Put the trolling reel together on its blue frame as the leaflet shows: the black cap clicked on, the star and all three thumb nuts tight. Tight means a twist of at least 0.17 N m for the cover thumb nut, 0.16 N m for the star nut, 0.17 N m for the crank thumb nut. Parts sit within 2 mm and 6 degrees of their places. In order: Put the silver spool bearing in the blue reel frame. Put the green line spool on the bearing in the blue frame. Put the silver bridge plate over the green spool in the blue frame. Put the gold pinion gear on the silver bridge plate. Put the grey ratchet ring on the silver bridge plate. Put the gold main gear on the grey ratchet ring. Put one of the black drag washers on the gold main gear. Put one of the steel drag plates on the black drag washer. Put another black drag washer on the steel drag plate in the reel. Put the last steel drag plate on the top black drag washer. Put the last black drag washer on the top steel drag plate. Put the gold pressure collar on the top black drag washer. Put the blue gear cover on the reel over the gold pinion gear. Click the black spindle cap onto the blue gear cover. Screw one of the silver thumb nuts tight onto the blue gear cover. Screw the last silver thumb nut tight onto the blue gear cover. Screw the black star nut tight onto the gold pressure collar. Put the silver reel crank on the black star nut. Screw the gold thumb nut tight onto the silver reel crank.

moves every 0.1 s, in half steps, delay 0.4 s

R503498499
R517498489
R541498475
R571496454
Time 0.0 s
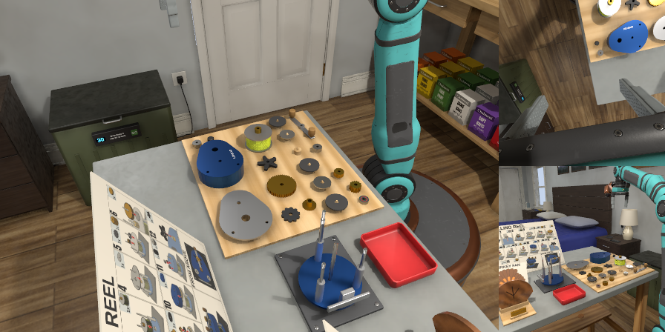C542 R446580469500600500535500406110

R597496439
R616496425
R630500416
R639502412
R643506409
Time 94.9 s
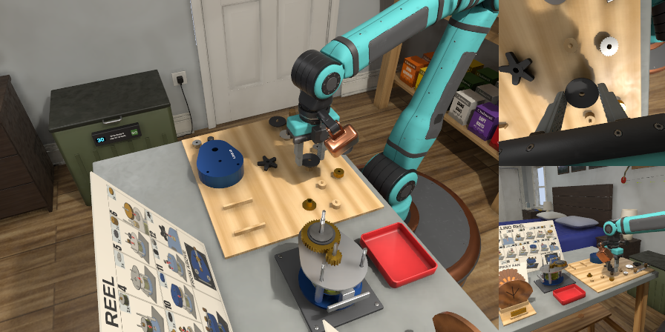C542 R527653425500600500594500535049

hold
hold
R502472496
R501442489
R499412472
R499398452
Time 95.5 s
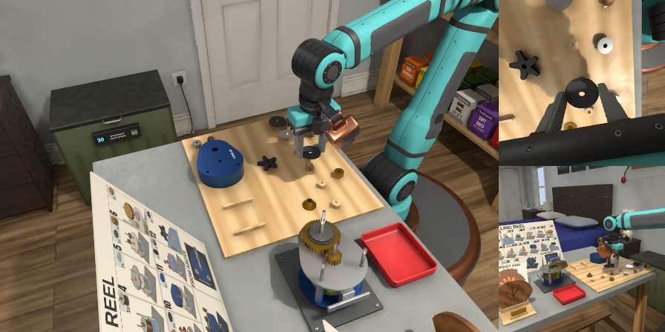C542 R527649425500600500594500535049

R497398423
R496406395
R495420372
R495436356
R493452346
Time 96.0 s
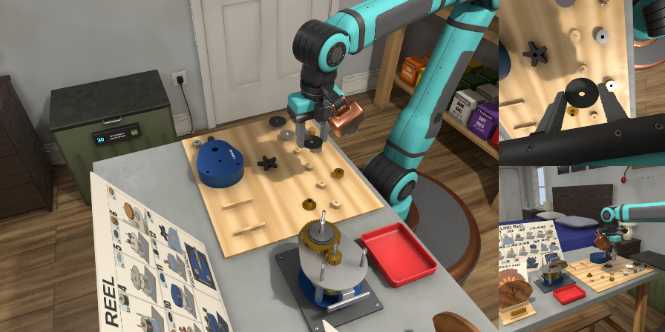C542 R527634419500600501594500535049

R493466341
R494476340498500499500
R494484340
R495490351
R495496363
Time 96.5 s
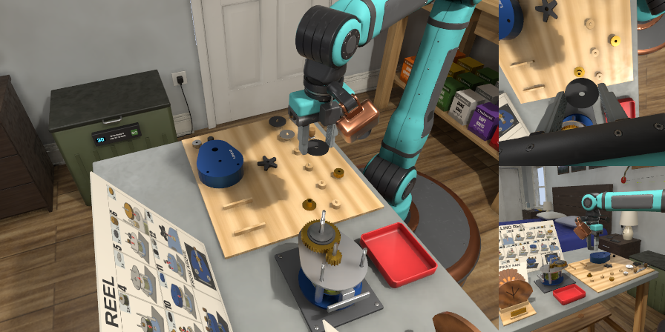C542 R525622392500600501594500535049

R497498384
R497500405
R499500440498500499500
hold
R500498491
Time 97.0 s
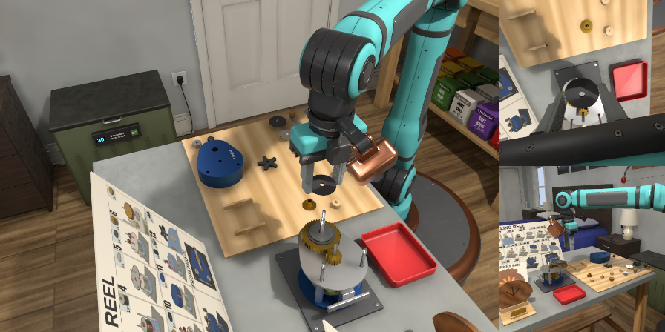C542 R524620361500600501594500535049

hold
hold
hold
hold
R501496503
R500496504
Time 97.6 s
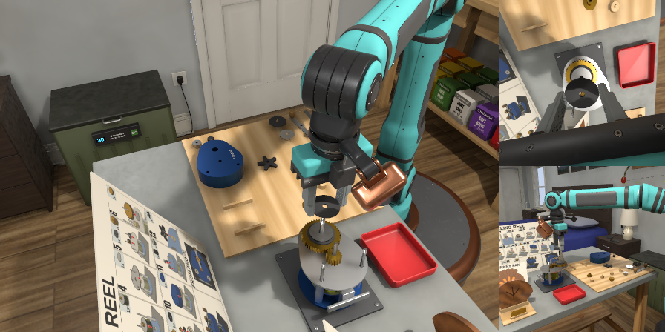C542 R524620355500600500594499535049

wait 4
R503502504
R503508504
R503512504
R501516503
R501520503
R501524503
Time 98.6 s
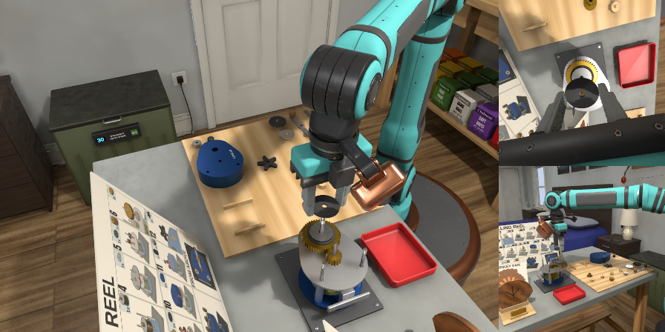C542 R524621355500600500594499535049

R501526503
R501526503
R501524503
R501524503
R502532501
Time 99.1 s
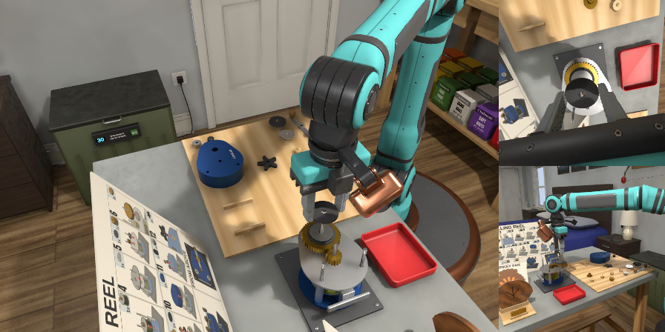C542 R524625355500600500594499535049

R501542503
R501544503
R501538503
R503524504
hold
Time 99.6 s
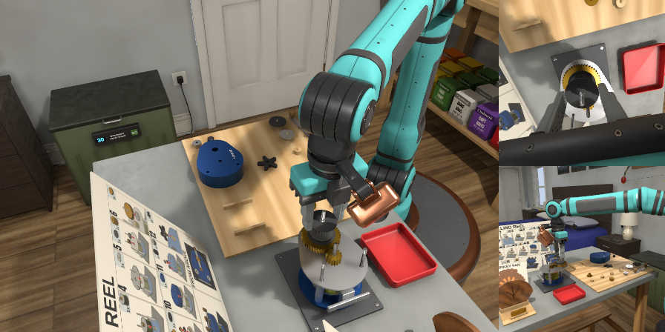C542 R524632355500600501594499535049

hold
hold
hold
R501498503500500500514
R501498503500500500510
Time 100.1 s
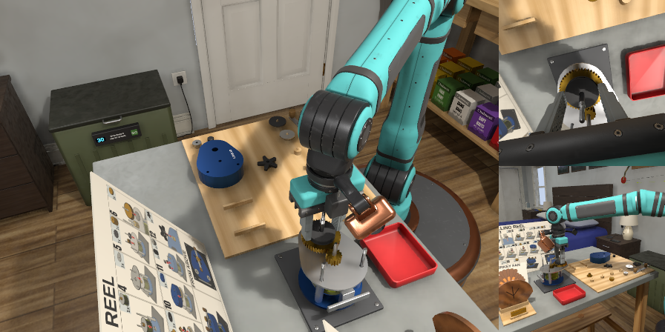C542 R524637355500600500594500535049

hold
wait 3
R501468503
R500436504
R501406514
R500396534500500500497
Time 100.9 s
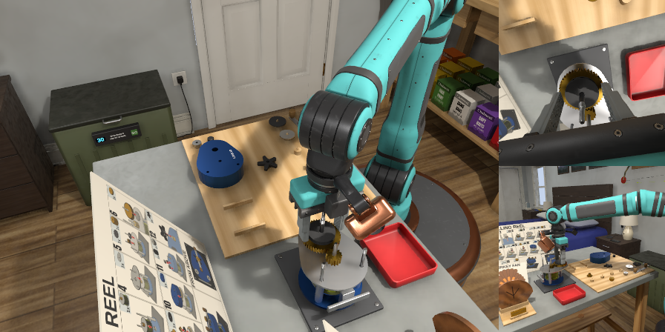C542 R524637356500600500594499535059

R496418578
R493452621
R491478655
R489492670
R489498674
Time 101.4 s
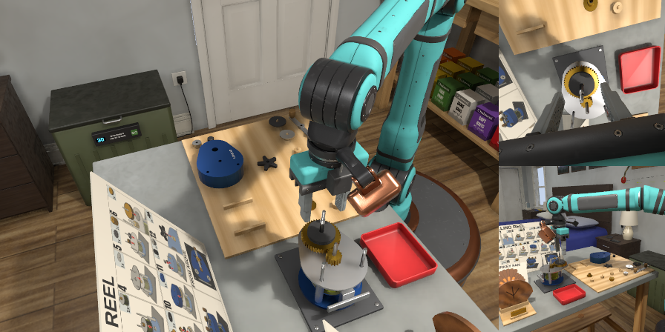C542 R524622360500600500594499535056

R488500676
R488504676
R488508676
R489514674
R489520674
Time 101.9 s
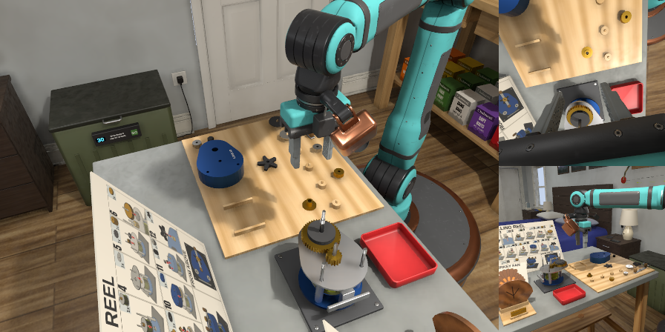C542 R521620391501600500594499535056

R490532672502500501500
R491544671
R491562662
R491578650
R493594626
